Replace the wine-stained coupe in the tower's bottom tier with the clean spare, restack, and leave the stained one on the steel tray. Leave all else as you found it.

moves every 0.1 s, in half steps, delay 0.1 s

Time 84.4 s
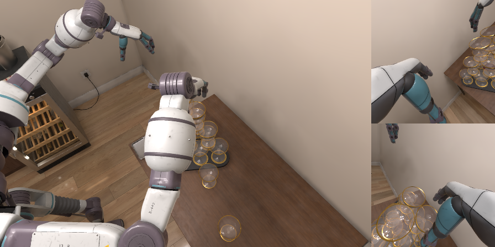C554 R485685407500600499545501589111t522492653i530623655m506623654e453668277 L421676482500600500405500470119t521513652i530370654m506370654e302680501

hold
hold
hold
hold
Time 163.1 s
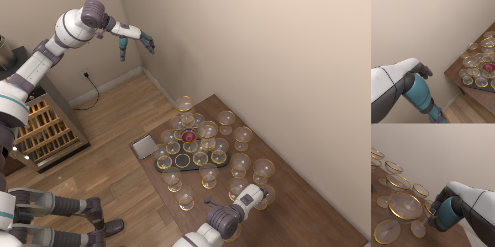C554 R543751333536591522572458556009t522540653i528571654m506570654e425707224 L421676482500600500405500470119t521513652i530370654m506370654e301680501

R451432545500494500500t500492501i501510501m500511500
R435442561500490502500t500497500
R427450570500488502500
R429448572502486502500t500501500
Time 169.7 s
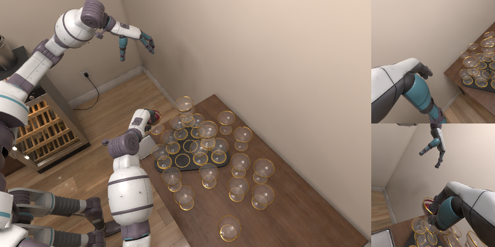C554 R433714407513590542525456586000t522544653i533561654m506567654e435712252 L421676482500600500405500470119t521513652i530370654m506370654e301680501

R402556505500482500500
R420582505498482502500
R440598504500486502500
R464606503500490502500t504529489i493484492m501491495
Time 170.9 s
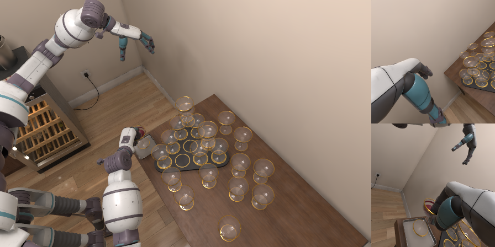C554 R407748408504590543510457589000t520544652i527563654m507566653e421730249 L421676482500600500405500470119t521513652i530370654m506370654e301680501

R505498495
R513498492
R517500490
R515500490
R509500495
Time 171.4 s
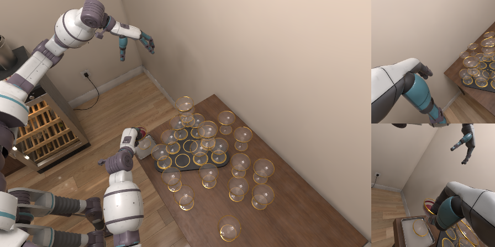C554 R409747407505590543510456589000t520544652i527563655m507566653e422728247 L421676482500600500405500470119t521513652i530370654m506370654e301680501

hold
R500500500
hold
hold
R502502500t507527490i502483493m500492497
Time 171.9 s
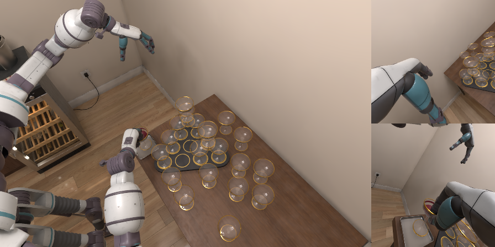C554 R410748406504590543510457589000t520544652i527563654m507566653e422728246 L421676482500600500405500470119t521513652i530370654m506370654e301680501

R502504500500500502500
R504510501499500506500
R504512501497500508500i495482491
R504518501
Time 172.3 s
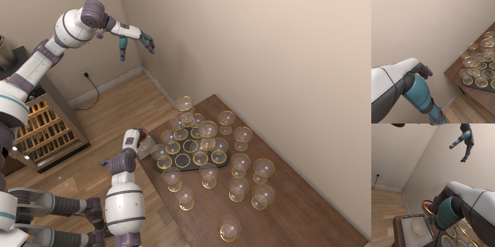C554 R411749406502590543511457590000t523543653i534561654m506567654e423727246 L421676482500600500405500470119t521513652i530370654m506370654e301680501

R502520500499500504500
R500518500
R500510500t506528489i497483492
hold
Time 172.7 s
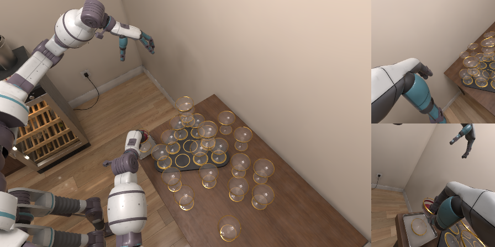C554 R411753406500591542512459590000t522544653i531561654m506566654e422728247 L421676482500600500405500470119t521513652i530370654m506370654e301680501

hold
Ri502485493
hold
hold
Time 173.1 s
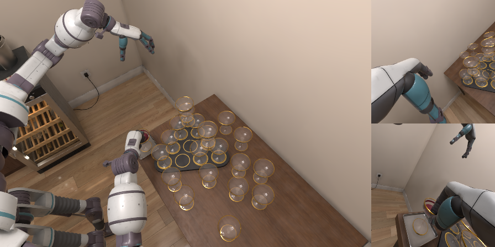C554 R411753406500591542512459590000t520544653i525562654m506566654e422728247 L421676482500600500405500470119t521513652i530370654m506370654e301680501

R500502500t504514496i503492497m500496498
R500502500500498500500t500499500i500499500m500500501
Ri499500500m500501500
Rt500499500i499500500
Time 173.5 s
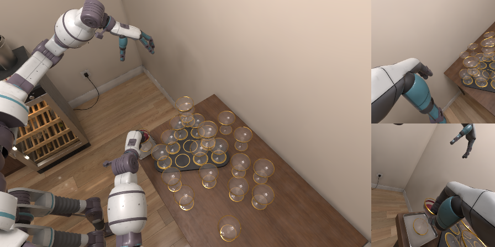C554 R411753406500591542512459590002t520543653i526564655m506566654e422728246 L421676482500600500405500470119t521513652i530370654m506370654e301680501

Ri500500499m500501499
R502496500t500499500i500501499m500501500
R500484500t500495500i499505500m500506500
R500466500t501491500i500514499m500511500
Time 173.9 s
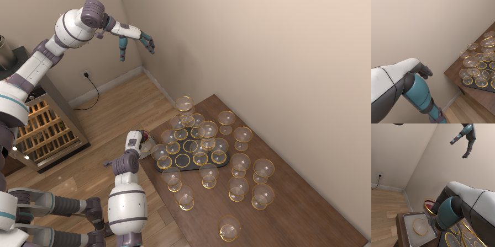C554 R411753406499591541512459590005t520541653i525565654m506568654e423727246 L421676482500600500405500470119t521513652i530370654m506370654e301680501

R503438496500502500500t501490500i502516500m500513500
R511416489500504500500t501490500i502515500m500512500
R530418466500508500500t501494500i503509501
R553438441500514498500t500498501i503504501m500504501
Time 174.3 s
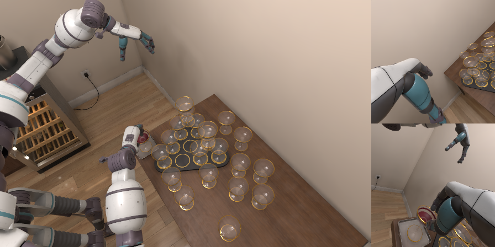C554 R412739405500591542513458590033t521530653i527583654m506583654e426723247 L421676482500600500405500470119t521513652i530370654m506370654e301680501

R568468420500520500500t500501501
R573490414500522500500t500502500
R575504413500522498500
R575506413500524498500
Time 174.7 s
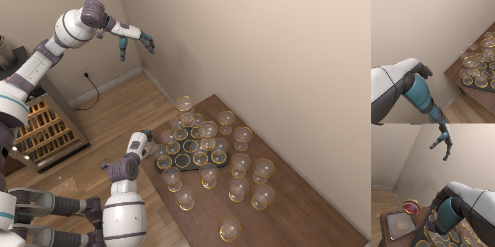C554 R426734389506591541525459587035t521530653i530585655m506586655e424716232 L421676482500600500405500470119t521513652i530370654m506370654e301680501

R575508413500526498500
R575506413500526498500
R575506415500528498500
R575506415498528498500
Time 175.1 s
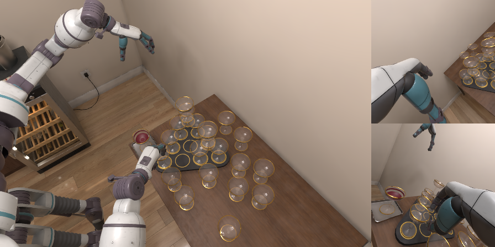C554 R442735371514591540540458582035t521530653i530585655m506586655e416711216 L421676482500600500405500470119t521513652i530370654m506370654e301680501

R575508415497530496500
R575506415499530496500
R575508415500530498500
R575506413500528498500
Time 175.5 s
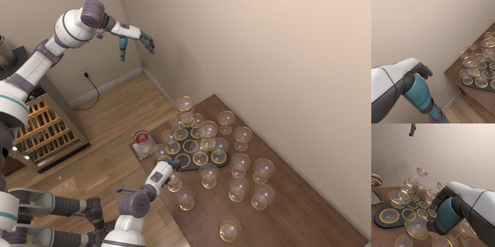C554 R458736354523591535555458572035t521530653i530585655m506586655e408707204 L421676482500600500405500470119t521513652i530370654m506370654e301680501

R577506413497528496500
R575506415497530496500
R576506417500530498500
R575508415500528498500
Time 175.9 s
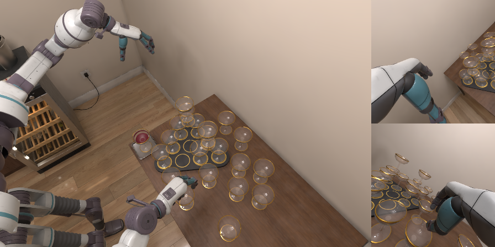C554 R474737336530591529568458560035t521530653i530585655m506586655e402702196 L421676482500600500405500470119t521513652i530370654m506370654e301680501

R577506415499526496500
R577506415499524496500
R577506415500524498500
R575508415498522498500
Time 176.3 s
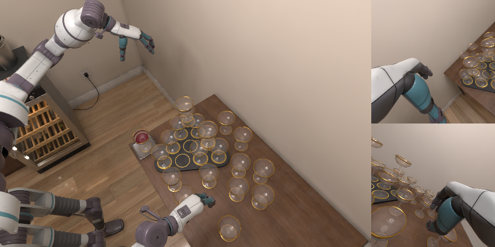C554 R490739319536590524577457547035t521530653i530585655m506586655e397699190 L421676482500600500405500470119t521513652i530370654m506370654e301680501

R572512420498520498500
R563520429500516498500
R540528454500512498500
R519532479
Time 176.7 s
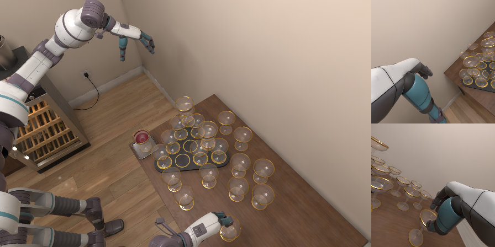C554 R504742303539590519582456537035t521530653i530585655m506586655e395696188 L421676482500600500405500470119t521513652i530370654m506370654e301680501

R504522497e495522507
hold
hold
hold
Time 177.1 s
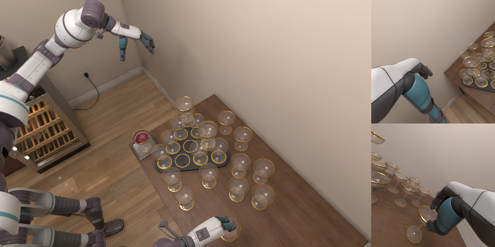C554 R505746301540590518582456536035t521530653i530585655m506586655e394699188 L421676482500600500405500470119t521513652i530370654m506370654e301680501

R500500500
R500504500t500503500i500496500m500496500
R498512502t500505500i500495500m500494500e491524505
R498524502i500495500m500494500e481548513
R496538503t500504500i500495500m500494500e472570520
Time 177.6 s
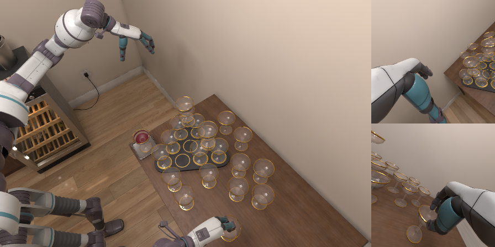C554 R505746302540590518582456536029t521533653i530582655m506582655e393700189 L421676482500600500405500470119t521513652i530370654m506370654e301680501

R498538500t500504500i500495500m500494500e471568522
R500534500t500498500i500494500m500494500e476554519
R502518500t500497500i500494500m500494500e485532512
R500510500i500494500m500494500
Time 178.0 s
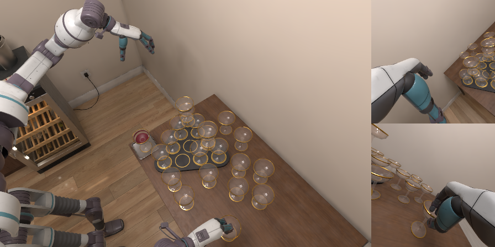C554 R504753302540590518582456536019t522537653i530576655m506576655e388713193 L421676482500600500405500470119t521513652i530370654m506370654e301680501

Ri500494500m500494500
Ri500494500m500494500
Rt500502500i500497499m500499499
Rt501510498i500495498m500497498
